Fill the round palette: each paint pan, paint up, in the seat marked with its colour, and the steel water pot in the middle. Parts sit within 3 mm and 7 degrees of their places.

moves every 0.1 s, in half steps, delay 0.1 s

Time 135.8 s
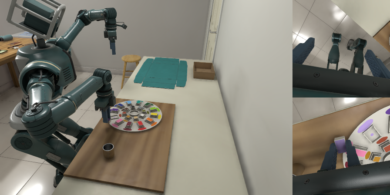C529 R459641447500600499519501598020e424596382 L453595564500600500524500403110e401552617

R514502546500460500500e552498527
R515504545500460500500
R516508543502462501500
R513512541502466501500
R510514531501470498500
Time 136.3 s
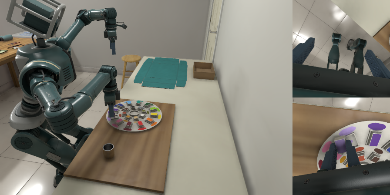C529 R463642459499600499483501599020e437597389 L453595564500600500524500403110e401552617

R505516521501476498500
R503510510
R502504504500496500500
hold
hold
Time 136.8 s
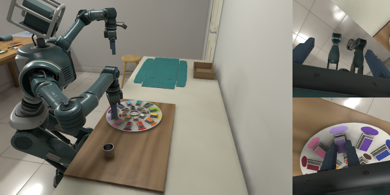C529 R464645464500600500467500594020e442599393 L453595564500600500524500403110e401552617

R498504499
R500510500
R500514500
R500514500500500500510
R498510499500500500508
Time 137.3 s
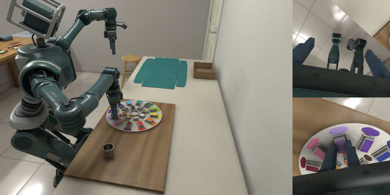C529 R464647464500600500467500594020e441599393 L453595564500600500524500403110e401552617

hold
hold
R502496501
R502480501
R500462497500500500529
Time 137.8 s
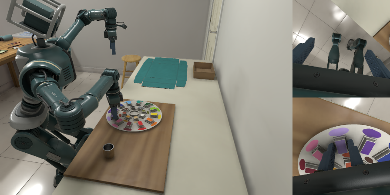C529 R464647464500600500467500594028e441599392 L453595564500600500524500403110e401552617

R501450478
R502450452
R503464426
R504480407
R505492396
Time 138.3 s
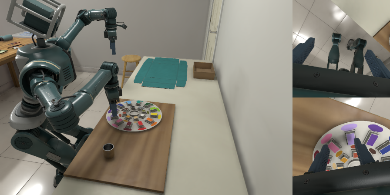C529 R465636453500600500467500594057e430596385 L453595564500600500524500403110e401552617

R505498396
R505500396
R505500396
R503500395e429500479
R504502397e437502485
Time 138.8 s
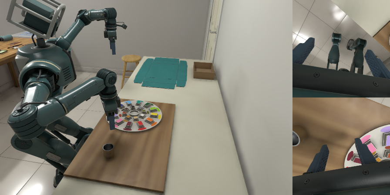C529 R466636425500600500467500594057e409595377 L453595564500600500524500403110e401552617

R505504403e446504489
R503506412
R502510431
R502510452
R502506477
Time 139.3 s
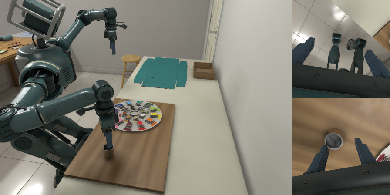C529 R467637404499600500467500594057e398595375 L453595564500600500524500403110e401552617

R500502493
hold
R500500500
hold
R502504501
R502512501
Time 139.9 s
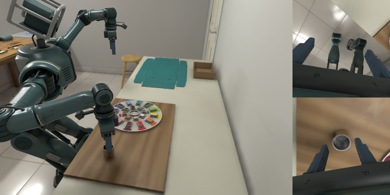C529 R467638402500600499467500594057e398595375 L453595564500600500524500403110e401552617

R500526500
R500536500500500500492
R500530500
R500518500
hold
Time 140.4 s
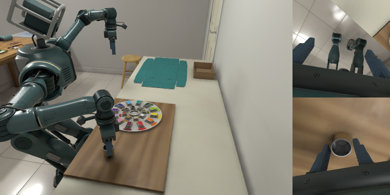C529 R467644402499600499467500594049e398594375 L453595564500600500524500403110e401552617

hold
hold
R500500500500500500489
hold
hold
hold
